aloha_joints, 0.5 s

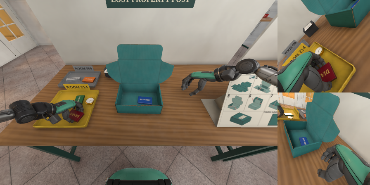R joints 59 77 -55 108 102 -51 -10, 492 -253 918, -9 24 -97, 82 58 6, 30, tips 15 24 124, 21 69 125, 4 69 125, -13 69 121, -28 72 110. L joints 10 99 -36 121 59 -21 29, 419 346 799, 2 0 -100, -94 34 -2, 51, tips 15 -9 124, 21 -75 125, 4 -76 125, -12 -76 122, -28 -73 109. Torso joints 228. Base. Head 0 39. Camera 146 0 1278, 68 0 -73, 0 -100 0
[0.182, 1.723, -0.620, 2.114, 1.028, -0.362, 0.500, 0.53, 0.015, -0.009, 0.124, 0.021, -0.075, 0.125, 0.004, -0.076, 0.125, -0.012, -0.076, 0.122, -0.028, -0.073, 0.109, 1.038, 1.342, -0.960, 1.877, 1.787, -0.896, -0.179, 0.31, 0.015, 0.024, 0.124, 0.021, 0.069, 0.125, 0.004, 0.069, 0.125, -0.013, 0.069, 0.121, -0.028, 0.072, 0.110, 0.228, 0.000, 0.000, 0.000, 0.002, 0.682]

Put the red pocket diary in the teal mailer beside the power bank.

[0.199, 1.781, -0.621, 2.144, 1.063, -0.342, 0.511, 0.38, 0.016, -0.029, 0.122, 0.020, -0.065, 0.124, 0.004, -0.070, 0.124, -0.012, -0.074, 0.122, -0.028, -0.071, 0.109, 1.037, 1.344, -0.960, 1.878, 1.789, -0.895, -0.180, 0.31, 0.015, 0.024, 0.124, 0.021, 0.069, 0.125, 0.004, 0.069, 0.125, -0.013, 0.070, 0.121, -0.028, 0.072, 0.110, 0.228, 0.000, 0.000, 0.000, 0.002, 0.682]
